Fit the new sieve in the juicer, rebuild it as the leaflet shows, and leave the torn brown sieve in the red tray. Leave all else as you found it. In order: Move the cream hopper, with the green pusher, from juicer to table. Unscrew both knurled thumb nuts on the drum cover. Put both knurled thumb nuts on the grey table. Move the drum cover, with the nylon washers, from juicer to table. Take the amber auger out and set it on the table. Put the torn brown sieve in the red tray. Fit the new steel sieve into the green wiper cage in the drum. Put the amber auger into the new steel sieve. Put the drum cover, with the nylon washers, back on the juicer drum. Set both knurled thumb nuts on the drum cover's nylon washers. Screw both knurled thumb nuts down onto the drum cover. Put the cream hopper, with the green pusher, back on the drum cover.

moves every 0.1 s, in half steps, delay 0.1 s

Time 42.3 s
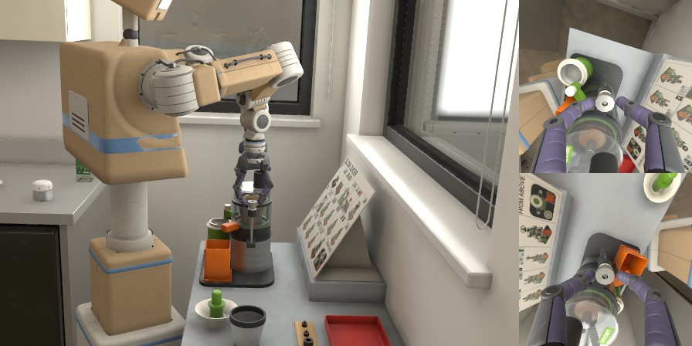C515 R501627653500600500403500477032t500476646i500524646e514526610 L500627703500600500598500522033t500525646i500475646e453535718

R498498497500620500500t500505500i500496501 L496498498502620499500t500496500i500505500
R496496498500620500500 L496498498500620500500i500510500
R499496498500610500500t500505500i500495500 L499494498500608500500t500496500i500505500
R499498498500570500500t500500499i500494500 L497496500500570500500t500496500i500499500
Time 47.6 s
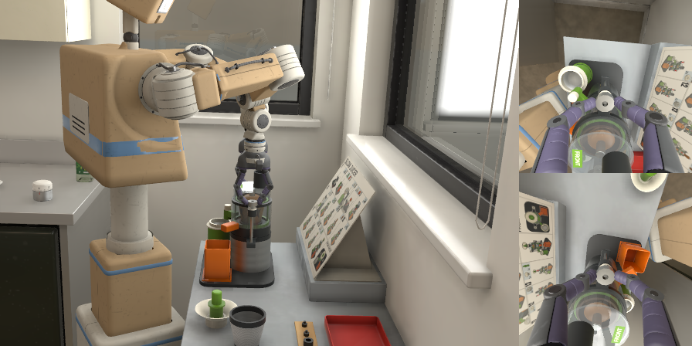C515 R501626653500600500403500474024t500480646i500520646e514527609 L500626703500600500597500526024t500520646i500480647e453534718

R496496498500396500500t500499500i500502500 L498496497500396500500t500501500i500499500
R496496498500482500500t500497500i500504500 L498496497500482500500t500504500i500497500
R498498497500570500500t500496500i500505500 L497498500500568500500t500505500i500495500
R499498498500612500500 L497498500500610500500
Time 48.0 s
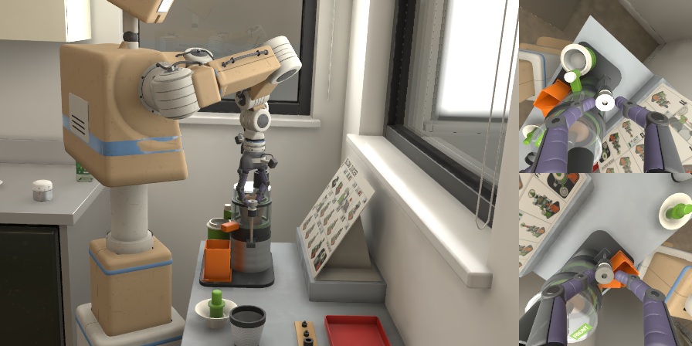C515 R501626653500600500415500447031t500476646i500523646e513525610 L500626703500600500585500553031t500524646i500476647e453536718

R499498498500620500500 L497496500500620500500i500498500
R499498498500620500500e510522493 L496496498502622499500
R499498498500618500500t500506499i500495500 L496498498502618499500t500495500i500506500
R499498498499622498500i500490500 L496498498500622500500
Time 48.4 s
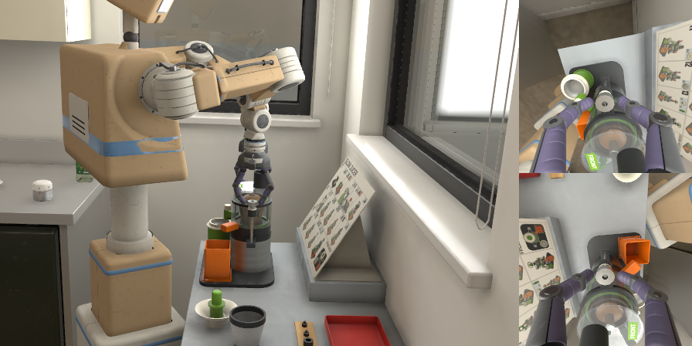C515 R501626653499600500403499523034t500474646i500525646e515529609 L500626703500600500597500477034t500526646i500474647e453532717

R498498497500610500500t500505500i500496500 L497496500500610500500t500495500i500506500
R499498498500570500500t500500501i500500501 L496496498500570500500t500495500i500506500
R499498498500516500500t500504499i500494498 L496496498500516500500t500497499i500505498e501510502
R497498500500454500500t500507497i500487496 L497498500499454498500t500493497i500510496
